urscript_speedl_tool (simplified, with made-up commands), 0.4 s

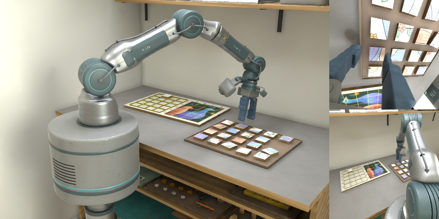R 349 586 1565, -17 98 -13, -74 -21 -64, 56. Base. Camera 652, 0 33 94, 100 0 0

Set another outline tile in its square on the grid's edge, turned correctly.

speedl(in_tool([0.140, 0.003, 0.033, 0.00, 0.06, -0.30]), a=5)
rq_move(94)
set_base([0.000, 0.000, 0.000])
